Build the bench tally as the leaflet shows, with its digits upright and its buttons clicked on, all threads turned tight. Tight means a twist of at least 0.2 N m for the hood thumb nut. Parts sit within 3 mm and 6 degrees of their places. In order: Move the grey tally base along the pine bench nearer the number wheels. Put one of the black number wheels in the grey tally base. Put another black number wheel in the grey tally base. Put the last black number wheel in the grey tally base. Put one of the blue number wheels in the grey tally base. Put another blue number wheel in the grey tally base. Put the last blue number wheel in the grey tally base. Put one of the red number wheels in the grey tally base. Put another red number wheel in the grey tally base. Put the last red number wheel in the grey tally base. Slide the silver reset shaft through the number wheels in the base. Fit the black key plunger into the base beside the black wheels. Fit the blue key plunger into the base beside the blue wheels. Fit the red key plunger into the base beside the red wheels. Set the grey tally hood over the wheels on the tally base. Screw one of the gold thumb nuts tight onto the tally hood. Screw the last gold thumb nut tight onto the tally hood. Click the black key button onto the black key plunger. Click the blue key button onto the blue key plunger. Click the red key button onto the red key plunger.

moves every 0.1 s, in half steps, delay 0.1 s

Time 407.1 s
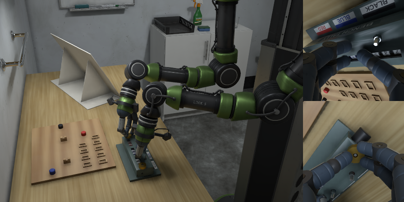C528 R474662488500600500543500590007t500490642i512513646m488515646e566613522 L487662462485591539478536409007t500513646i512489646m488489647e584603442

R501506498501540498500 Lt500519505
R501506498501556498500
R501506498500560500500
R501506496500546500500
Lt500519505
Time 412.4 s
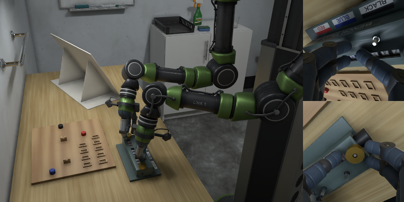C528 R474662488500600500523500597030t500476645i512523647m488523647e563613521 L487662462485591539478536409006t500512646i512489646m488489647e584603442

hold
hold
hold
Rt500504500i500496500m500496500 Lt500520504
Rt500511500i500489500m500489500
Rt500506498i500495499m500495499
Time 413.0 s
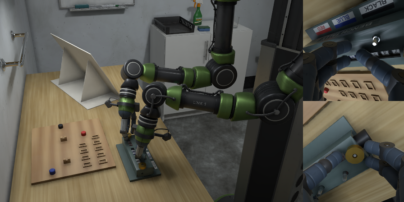C528 R474662488500600500521500598023t500480645i512519647m488520647e562613521 L487662462485591540478536409006t500512646i512489646m488489647e584604442

Rt500502500i500498500m500498500
Rt500506498i500495498m500495498
Rt500516494i500488496m500488496
Rt500524489i500481493m500481493
Rt500524488i500481492m500481492
Rm500481492
Rt500520491i500484493m500482493
Rt500520491i500483493m500481492
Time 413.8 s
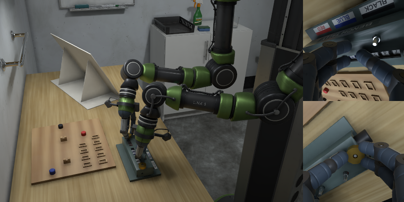C528 R474662488500600500521500598014t500485644i512515646m488516646e562613521 L487662462485591540478536409006t500512645i512489646m488489647e584603442

Rm500483493
R502504499501504498500t500517492m500482492
R502504499501516498500i500485493
R502504499501532498500
R502504499500544500500
R502504499500548500500 Lt500519505
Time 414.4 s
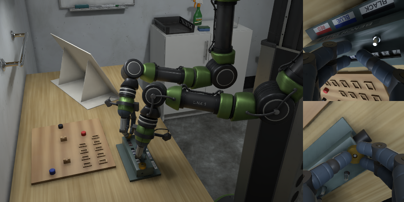C528 R474662488500600500530500595008t500489642i512512645m488515645e564613521 L487662462485591539478536409006t500512645i512489646m488489647e584603442

R502504499500536500500
hold
hold
hold
hold
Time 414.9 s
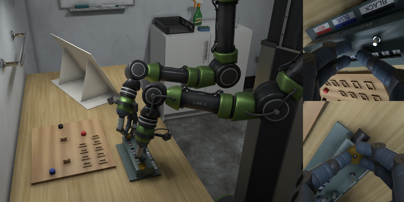C528 R473662488500600500547501588007t500489642i512511645m488515645e566613522 L487662462485591539478536409006t500512645i512489646m488489647e584603442

hold
R501500498500500500500
hold
hold
hold
R501500498500500500500
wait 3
Ri500487494m500483494
R503504497500504500500t500509496i500493497m500489496 Lt500518505
R503506497t500496501i500504500m500501500
Rt500488503i500511501m500507501
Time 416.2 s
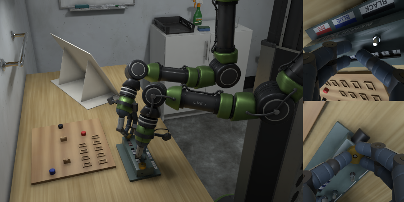C528 R473662488499600500547501588007t500489642i512511645m488516645e566613522 L487662462485591539478536409006t500512645i512489646m488489647e584603442

R505506497501504498500t500486504i500513502m500508502
Rt500485503i500513502m500508501
R501502498t500493501i500506501m500504500
Rt500499500i500501500m500501500
Rt500502500m500499500
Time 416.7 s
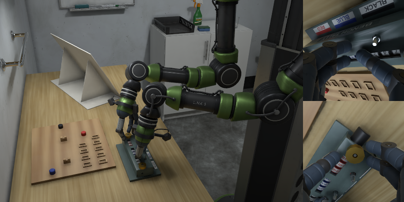C528 R474663488500600500549500587032t500475646i512524647m488524647e566613522 L487662462485591540478536409006t500512645i512489646m488489647e584604442

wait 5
R500494500 L507510498
R498488499 L507502498t500519505
R489476503 L507492498
R475468510500502500500t500504500i500496500m500496500 L507480496
R442466521500508500500t500504499i500497500m500497500 L510466493t500514503
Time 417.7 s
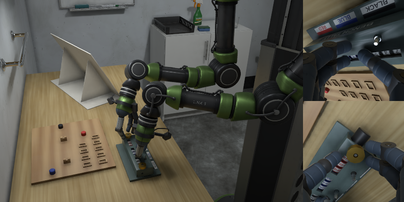C528 R473660488500600500549500587030t500476646i512524647m488523647e565613522 L487661462486591540479536409013t500519648i512489646m488489647e585604442

R410470533500512500500t500512496i500491498m500491498 L517452484t500507501
R385478541502516501500t500503499i500498499m500498499 L537438465t500494498
R373484546502516501500t500509497i500493498m500493498 L559432444t500486496
R370490549502518501500t500496502i500502501m500502501 L582446423t500486496
R368492550499518502500 L596464410t500490497
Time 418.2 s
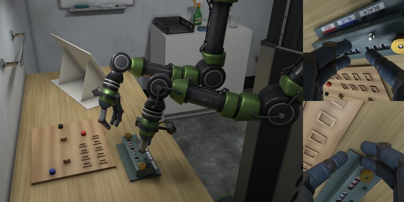C528 R453656495501600500556499583013t500486643i512516645m488516645e545613519 L493650456486591539479536409013t500519647i512489646m488489647e592607439

R368494550499518502500 L602486404
R366496548499518502500 L602498404
R366502548501518502500 L590506417
R366506548501518502500 L573508433
R370516549501518502500 L547506459
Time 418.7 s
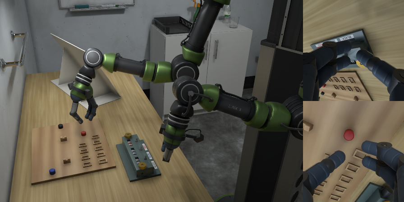C528 R425656505501600500566500575021t500480645i512519646m488518646e520607519 L512648437486591540479536409006t500512645i512489646m488489647e609612435

R374522548501516502500 L525504478
R393528541501514502500
R415526530499512502500
R449518519
R476508510
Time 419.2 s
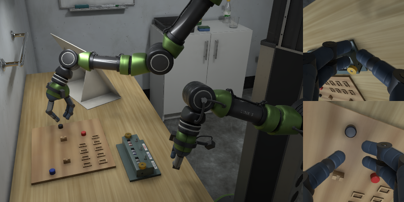C528 R403661513501600500573500568021t500480645i512519646m488518646e501597522 L516649434486591540479536409006t500512645i512489646m488489647e612613434

hold
hold
hold
hold
hold
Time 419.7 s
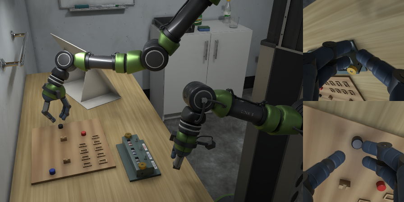C528 R401662514500600500574500567021t500480645i512519646m488519646e500596522 L516649434486591540479536409006t500512645i512489646m488489647e612613434

hold
hold
R504496499
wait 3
R505512504
R506530508
R506544508
R505546505t500504500i500496500m500496500
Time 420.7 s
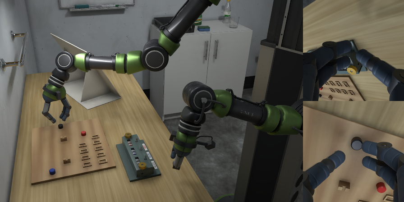C528 R401664515500600500574500567021t500480645i512519646m488519646e500596522 L516649434486591540479536409006t500512645i512489646m488489647e612613434

R503534503502500501500
Rt500505500i500496500m500495500
R502506499t500505500i500495500m500495500
Rt500505500m500495500
Rt500499500i500495500m500501500
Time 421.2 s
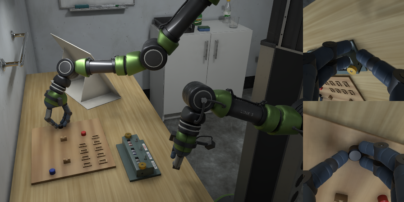C528 R401670515500600500574500567012t500485646i512514647m488514647e499596522 L516649434486591540479536409006t500512645i512489646m488489647e612613434

Rt500504498i500497498m500496498
Rt500509496i500494497m500493497
Rt500510496
hold
Rm500493498
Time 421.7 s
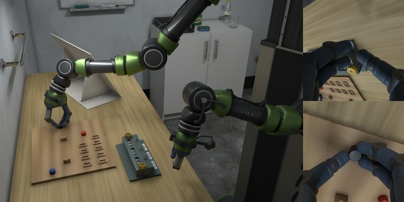C528 R401670515500600500574500567009t500487645i512513646m488513646e499595522 L516649434486591540479536409006t500512645i512489646m488489647e612613434

hold
hold
Rt500509497i500494498m500493497
R506496500t500510496i500493497m500492497
R517478492500496500500t500511495i500492497m500491496
R532456482500490500500
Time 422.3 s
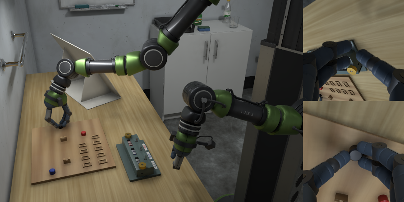C528 R401670515500600500574500567008t500487645i512513646m488513646e499596522 L516649434486591540479536409006t500512645i512489646m488489647e612613434

R558432464500482500500t500504499i500496499m500496499
R581420448502474501500t500501501m500499500
R606426434502468499500t500501500i500499500m500499500
R618442427502464499500t500497504i500500503m500500503
R593466443501472498500t500498504
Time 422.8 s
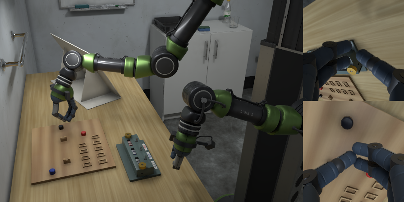C528 R415657506500600501563499577000t500495642i512507644m488507644e515605519 L516649434486591540479536409006t500512645i512489646m488489647e612613434

R555482467t500499503i500499502m500499502
Rt500499500i500499500m500499500
Rt500506497i500494498m500495498
Rt500511495i500491496m500491496
R504498499t500512495i500490496m500490496
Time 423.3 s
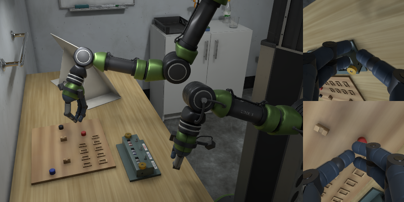C528 R424654501500600501555499583000t500495644i512505646m488505646e520607518 L516649434486591540479536409006t500512645i512489646m488489647e611613434

Rt500506498i500495498m500495498
R499496502t500502499i500497499m500497499
R482494512500506500500t500497500i500503500m500503500
R463492523500510500500t500488501i500511501m500511501
R438494537499518502500t500484502i500514501m500514501
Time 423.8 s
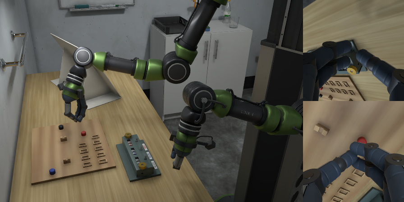C528 R422654501500600501557499582000t500495644i512505646m488505646e517606518 L516649434486591540479536409006t500512645i512489646m488489647e612613434

R419498546499524502500i500512501m500512501
R411514550498528501500t500493500i500507500
R416530549498528501500
R435542540499526502500
R455540527499520502500
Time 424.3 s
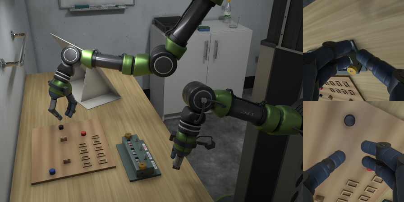C528 R406657510501600500569500572021t500480645i512519647m488518647e504599521 L516649434486591540479536409006t500512645i512489646m488489647e612613434

R477526514
R492512508
hold
R502500501
hold
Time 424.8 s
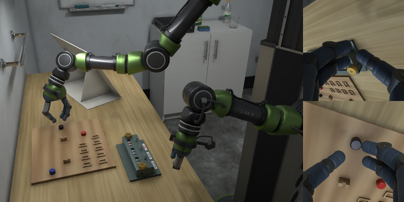C528 R402662513500600500574500567022t500480645i512519647m488519647e501597522 L516649434486591540479536409006t500512645i512489646m488489647e612613434

hold
R504516499
R506532500
R506546500
R506548502t500503500i500496500m500495500
R504534501t500504500i500495500m500494500
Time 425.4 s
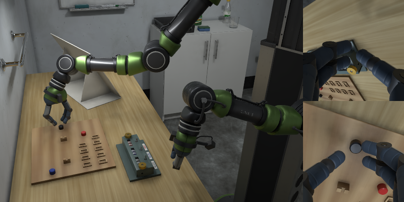C528 R402667513500600500574500567021t500480645i512519647m488519647e501597522 L516649434486591540479536409006t500512645i512489646m488489647e612613434

R502518501i500495500
Rt500504500i500495500m500494499
Rt500502501i500495500m500494500
Rt500501499i500498499m500498499
Rt500507497i500496498m500495498
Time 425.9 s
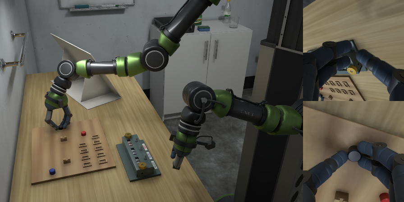C528 R402670513500600500574500567012t500483646i512513647m488512647e500596522 L516649434486591540479536409006t500512645i512489646m488489647e612613434

Rt500512494i500493496m500492496
Rt500513494i500491496m500491496
Rt500512495
Rt500510496
Ri500490497
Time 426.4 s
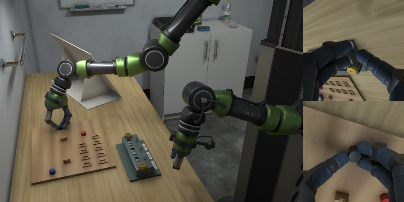C528 R402671513500600500574500567009t500486644i512513646m488511646e500596522 L516649434486591540479536409006t500512645i512489646m488489647e612613434

hold
hold
R504494499
R515476492500496500500
R530456481502490501500
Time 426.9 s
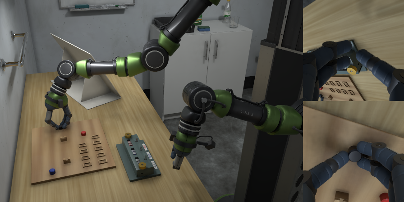C528 R402670513500600500574500567009t500486644i512513647m488511646e501597522 L516649434486591540479536409006t500512645i512489646m488489647e612613434

R557432466502482501500
R584420451502474499500
R607426436502466499500
R620442426502464499500
R630464420501462498500
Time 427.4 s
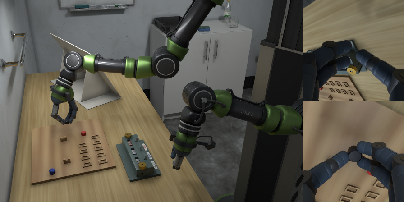C528 R416658505499600501563499578009t500486644i512513647m488511646e516605518 L516649434486591540479536409006t500512645i512489646m488489647e612613434

R635480417501462496500
R638490416501462496500
R638494416502464499500
R638494416502464499500
R637494418501464498500
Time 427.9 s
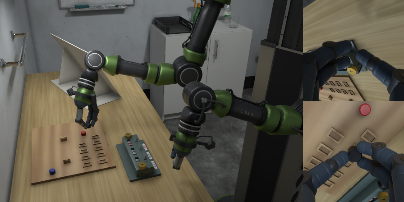C528 R442654488500600503541498591009t500486644i512513647m488511646e536612516 L516649434486591540479536409006t500512645i512489646m488489647e611613434

R637494418501464498500
R637496418501464498500
R635496417501464498500
R635498417501464496500
R635502417501464496500
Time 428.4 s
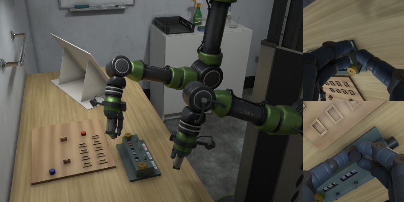C528 R469653471499600504517496598009t500486644i512513647m488511646e552614518 L516649434486591540479536409006t500512645i512489646m488489647e611613434

R632508421501464498500t500509497i500489495
R615512430501468498500
R590514446501476498500
R560510465501484498500
R534506481
